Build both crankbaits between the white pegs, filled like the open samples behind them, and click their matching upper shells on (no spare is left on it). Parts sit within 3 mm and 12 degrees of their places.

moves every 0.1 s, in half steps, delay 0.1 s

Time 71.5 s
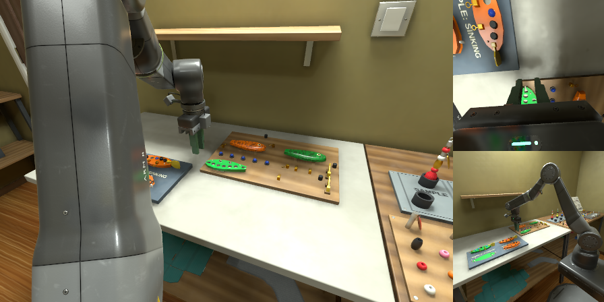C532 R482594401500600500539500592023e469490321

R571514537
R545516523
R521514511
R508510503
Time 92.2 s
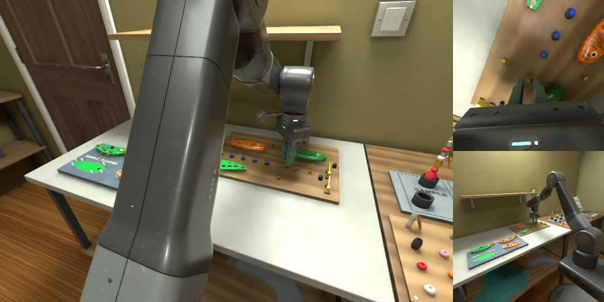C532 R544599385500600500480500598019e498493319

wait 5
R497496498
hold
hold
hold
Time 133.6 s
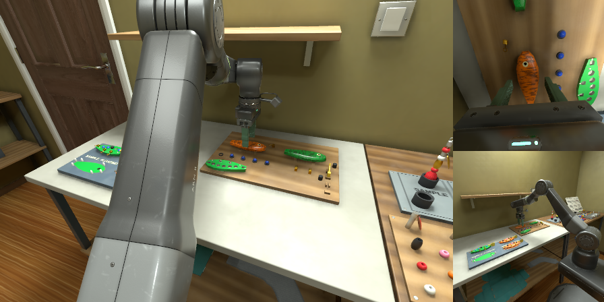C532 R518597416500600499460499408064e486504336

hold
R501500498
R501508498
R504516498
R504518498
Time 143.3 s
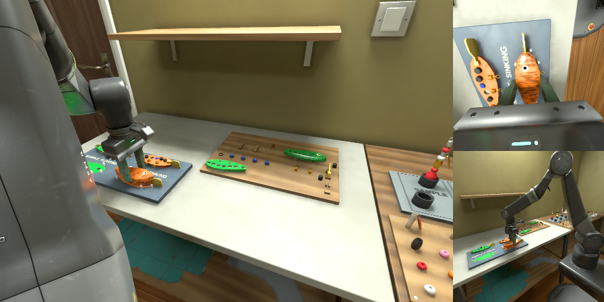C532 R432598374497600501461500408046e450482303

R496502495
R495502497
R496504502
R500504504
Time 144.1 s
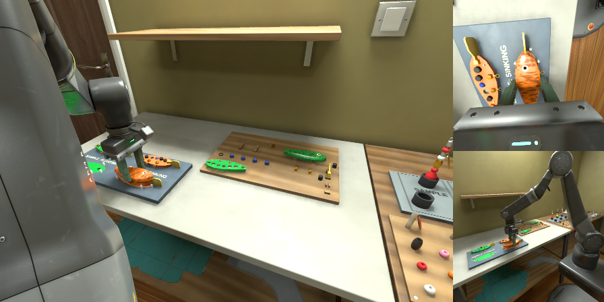C532 R432598374497600501461499408046e450482303

R502506497
hold
R501506498500500500500
hold
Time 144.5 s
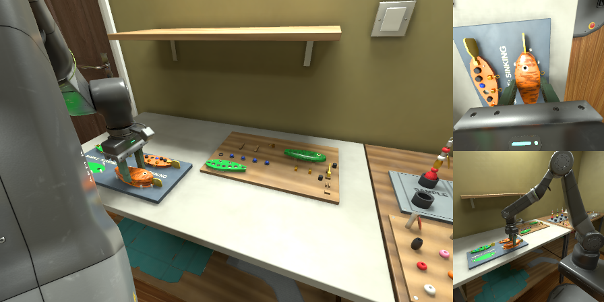C532 R432599374496600501461500408046e450482303

hold
R498502496
R499502494498502499500
R500502496
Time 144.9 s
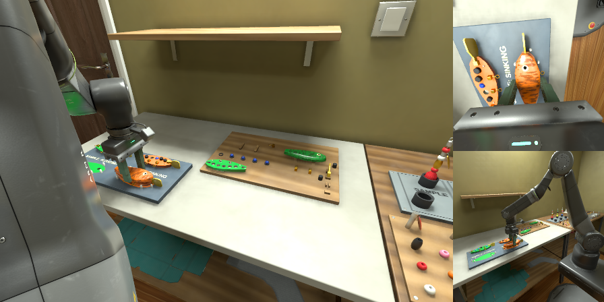C532 R432599374496600501461500408046e450482303

R504502498498500499500
hold
R504502500
R503502502
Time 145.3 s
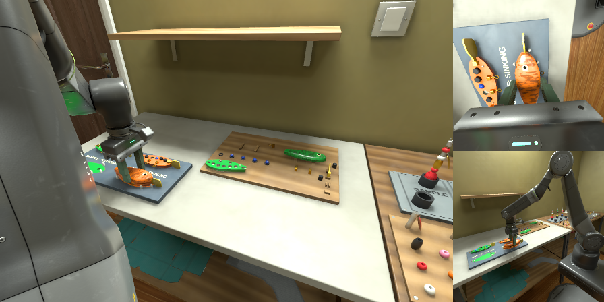C532 R432599374497600500461499408046e450482303

R501502503
R497502501
hold
R498502496
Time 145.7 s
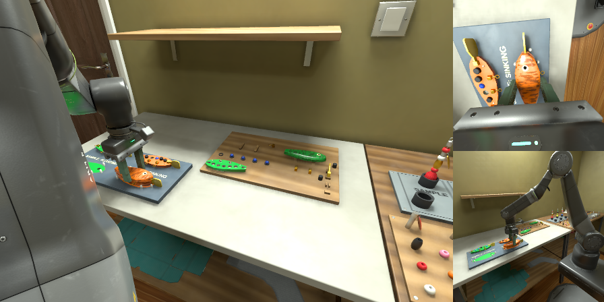C532 R432599374497600500461499408046e450482304

R500502496
R502504497
R504504498
hold
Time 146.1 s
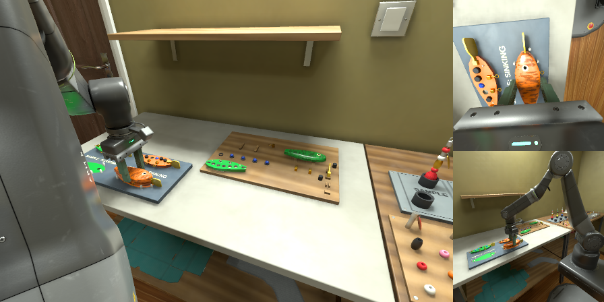C532 R432599374497600500461499408046e450482303

R501504498499500497500
hold
hold
hold
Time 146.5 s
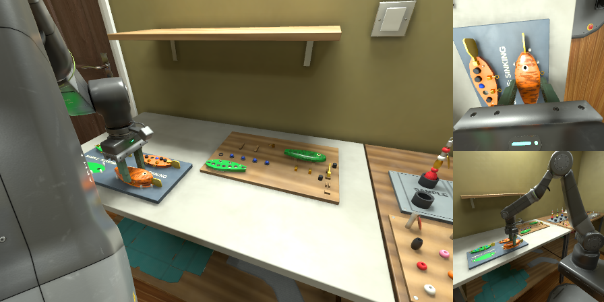C532 R432599374498600500461499408046e450482303

R503502499
R506502499499500497500
R502502497
R499502494
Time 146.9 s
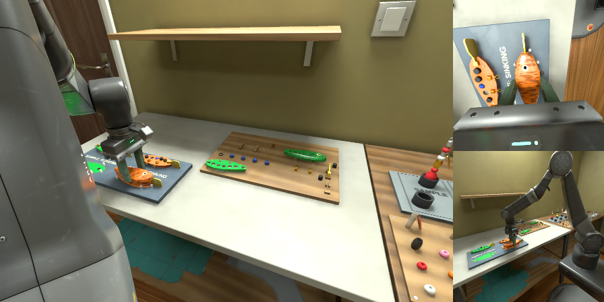C532 R432599374499600500461499408046e449482303

R498502496
R496502500
R498502503
hold
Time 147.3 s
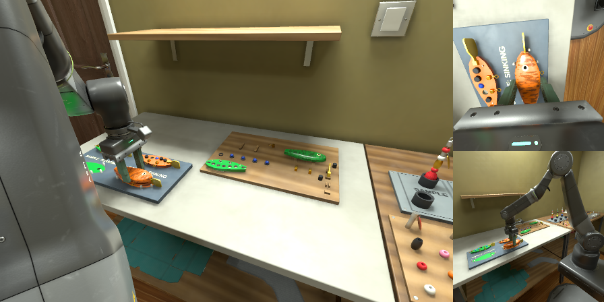C532 R431599374499600500461499408046e449483304

R503502502
R506502501
R507502500
R507502497
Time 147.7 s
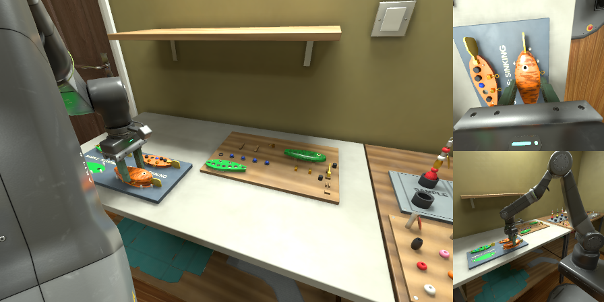C532 R432599374499600499461499408046e449483304

R502502497
R499502497
R498504499500500500500
hold
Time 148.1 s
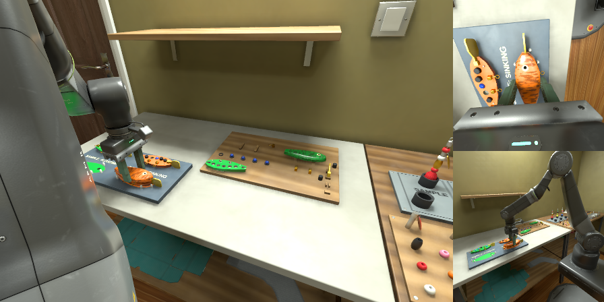C532 R432599374499600500461499408046e449483304

hold
hold
R500502500
R499502502499500497500
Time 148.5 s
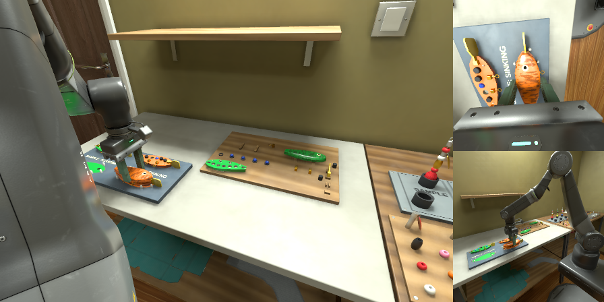C532 R432599374499600500461499408046e449483304

R498502499
R498502496
R501502494
R504502493
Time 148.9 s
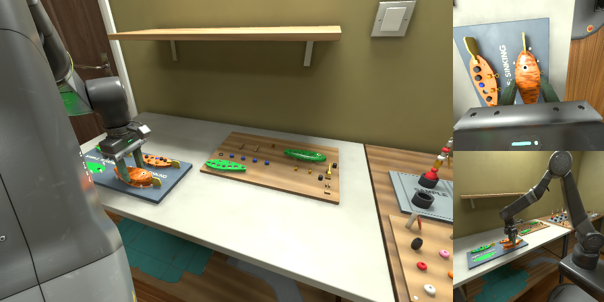C532 R431599374500600499461499408046e449483304

R508502495
R508502498
R505502503
R504502505
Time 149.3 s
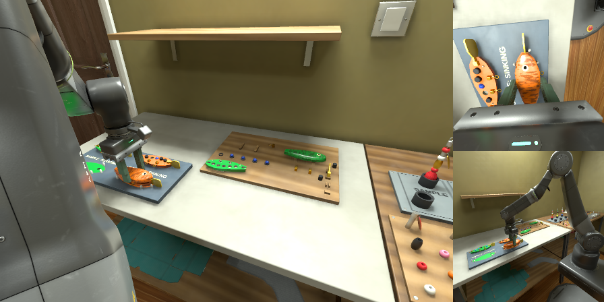C532 R432599374500600499461499408046e449483304

R500502504
R496502502
R498504499
R500502496
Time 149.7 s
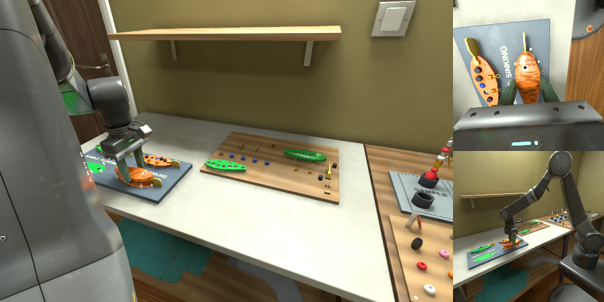C532 R432599375500600499461499408046e449483304

R503502495
R502502497
hold
hold
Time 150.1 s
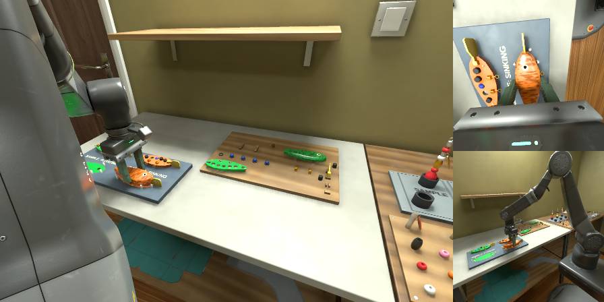C532 R432599374500600499461499408046e449483304

R500500496
R501502494499498497500
R500502496
R500502500
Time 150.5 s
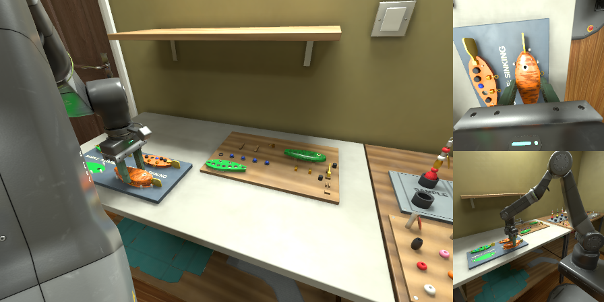C532 R432599374500600500461500408046e449483304

R501502503
R503502502
R506502501
R507502500
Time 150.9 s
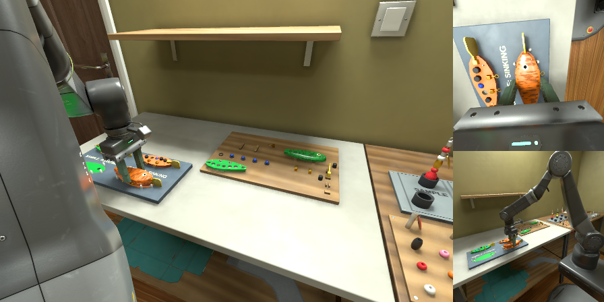C532 R432599374501600499461499408046e449483304

R505502496
R504502493
R500502493
R497502493
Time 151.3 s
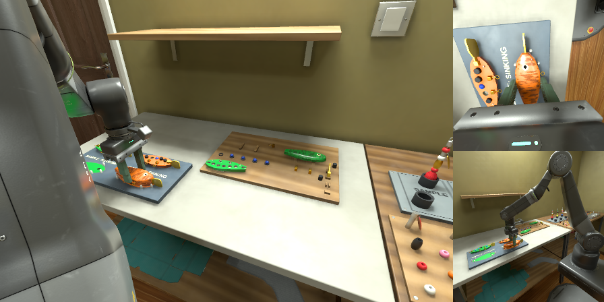C532 R432599374501600499461500408046e449483304

R498500499
R500500500498500499500
R500500500498500496500
R500498500498500496500
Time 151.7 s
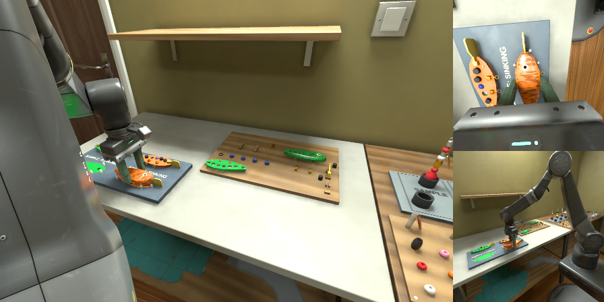C532 R432600374502600498462499408046e448483305

hold
hold
hold
R502500497
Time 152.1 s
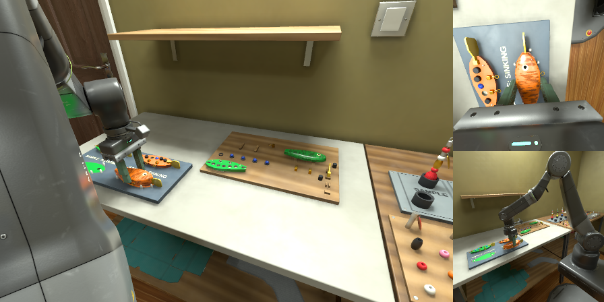C532 R432599374504600497462499408046e448484305

R502500497501502498510
R501500498
hold
hold
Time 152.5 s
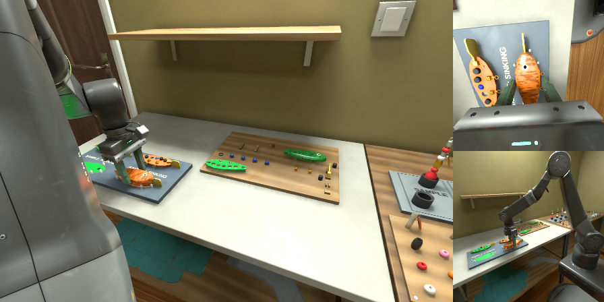C532 R432600374504600498461500408056e448484305

hold
hold
R501488498
R501478498
R498476499501500506500
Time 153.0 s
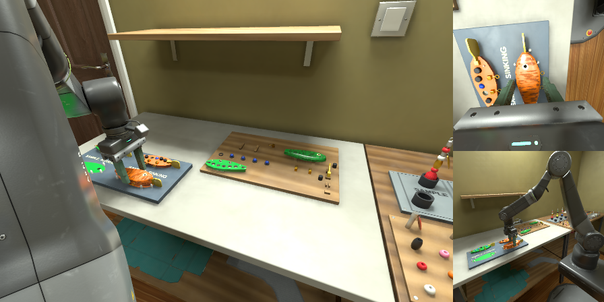C532 R432597374504600498461500408056e448483304

R494482501504500509500
R497490501
hold
R501498498502500501500
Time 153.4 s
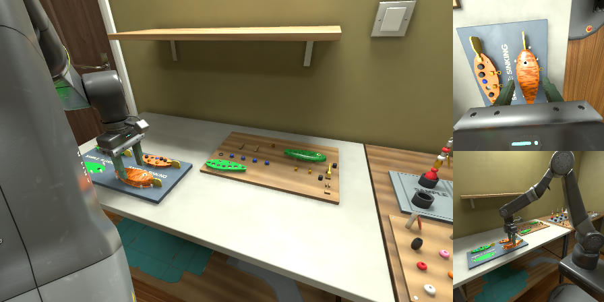C532 R431595375500600499461500408056e449482302

R501498498502500501460
R501498498500500500460
R501500498500500500460
hold
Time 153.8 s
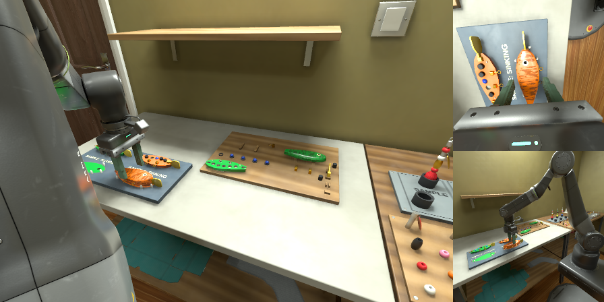C532 R431595375500600500461500408056e449482302

hold
R501498498500500500474
hold
R501498498
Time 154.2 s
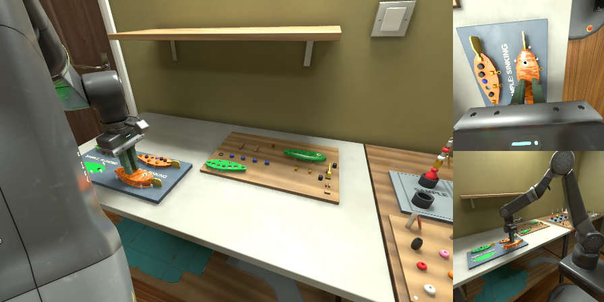C532 R431595375500600500461500408013e449482302

R503500499
R503504499
R501510498
R502512497
R502514497
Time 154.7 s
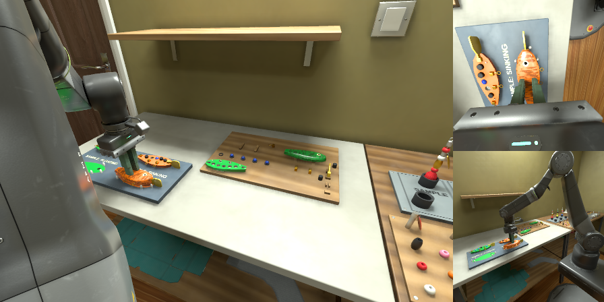C532 R431596375500600500461500408013e449482303

R502520497
R501526498
R501532498
R501534498
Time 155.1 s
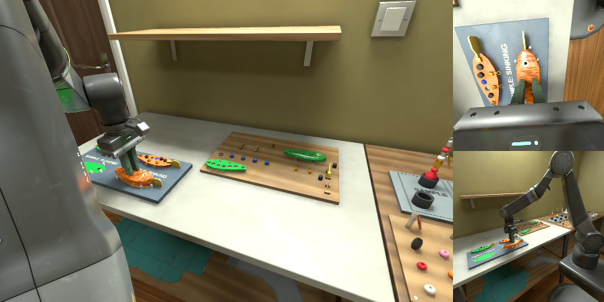C532 R431597375500600501461500408013e449482303

hold
R502526497497500501500
R502518497
R502508497
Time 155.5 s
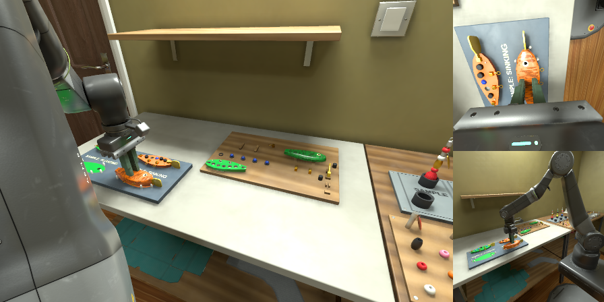C532 R431597375500600500461500408013e449482303

R502498497
R502490497500500500540
R502484497500500500540
R501486498500500500540
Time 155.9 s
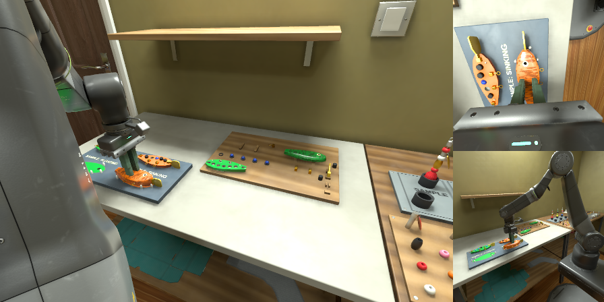C532 R431595375500600500461500408013e450482302

R501494498500500500540
R501498498500500500540
R501498498500500500532
hold
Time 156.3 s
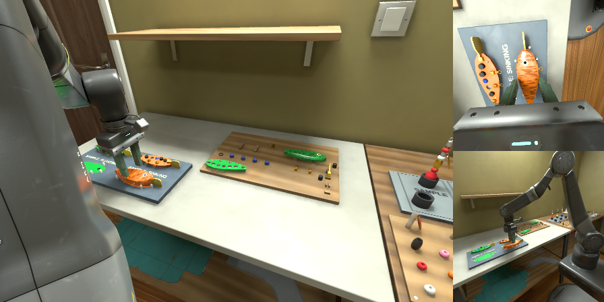C532 R431594374500600499461500408053e450482302

hold
hold
hold
hold
R510490499
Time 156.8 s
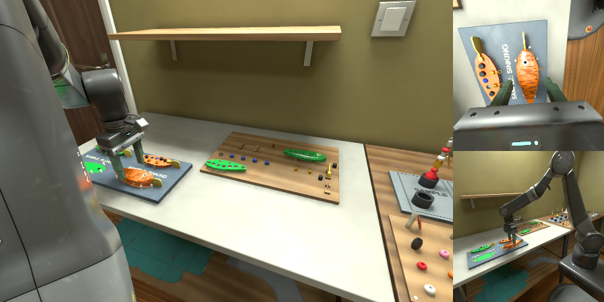C532 R431594374500600499461500408064e450482302

R524482503
R555482510502498501500
R586486518500496500500
R612492524500494500500
